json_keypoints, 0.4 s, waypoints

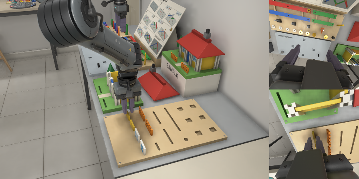R 185 -249 41, 0 0 -100, 100 0 0, 17. L 300 280 196, 0 0 -100, 0 -100 0, 94. Base. Camera 2 -941 611, 24 80 -55, 95 -30 -1
{"right": {"points": [185.8, -249.3, 161.3, 167.0, -248.9, 41.3, 204.0, -248.9, 41.3]}, "left": {"points": [299.6, 280.0, 316.3, 299.6, 223.0, 196.3, 299.6, 337.0, 196.4]}, "base": [0.0, 0.0, 0.000]}

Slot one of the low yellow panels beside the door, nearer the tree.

{"right": {"points": [185.2, -247.4, 134.8, 166.8, -247.9, 14.8, 203.7, -248.0, 14.8]}, "left": {"points": [299.7, 280.2, 316.3, 299.7, 223.2, 196.4, 299.7, 337.2, 196.3]}}
